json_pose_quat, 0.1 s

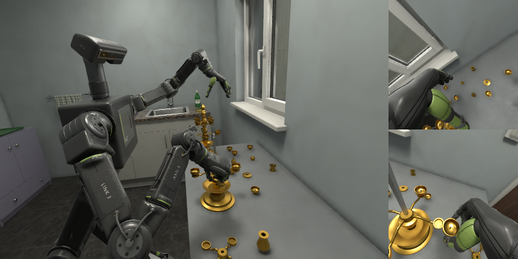R 435 -142 193, 3 34 -94, 99 -16 -2, 24, tips 14 18 124, 14 70 125, 6 45 63, -10 43 56, -22 42 51. L 528 255 449, -10 -3 -100, -100 -3 10, 96, tips 15 12 123, 21 -106 124, 4 -106 125, -13 -107 122, -28 -104 102. Base. Camera 321 -762 572, 6 96 -28, 99 -9 -8
{"right": {"position": [0.435, -0.142, 0.193], "rotation": [0.119, -0.752, -0.637, -0.124], "gripper": 0.024, "thumb": [0.014, 0.018, 0.124], "index": [0.014, 0.070, 0.125], "middle": [0.006, 0.045, 0.063], "ring": [-0.010, 0.043, 0.056], "little": [-0.022, 0.042, 0.051]}, "left": {"position": [0.528, 0.255, 0.449], "rotation": [0.044, 0.716, -0.697, -0.024], "gripper": 0.096, "thumb": [0.015, 0.012, 0.123], "index": [0.021, -0.106, 0.124], "middle": [0.004, -0.106, 0.125], "ring": [-0.013, -0.107, 0.122], "little": [-0.028, -0.104, 0.102]}, "base": [0.000, 0.000, 0.000]}

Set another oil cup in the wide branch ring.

{"right": {"position": [0.436, -0.140, 0.193], "rotation": [0.120, -0.752, -0.636, -0.124], "gripper": 0.008, "thumb": [0.016, 0.031, 0.122], "index": [0.016, 0.058, 0.122], "ring": [-0.010, 0.044, 0.056], "little": [-0.021, 0.042, 0.051]}, "left": {"position": [0.528, 0.256, 0.449]}}
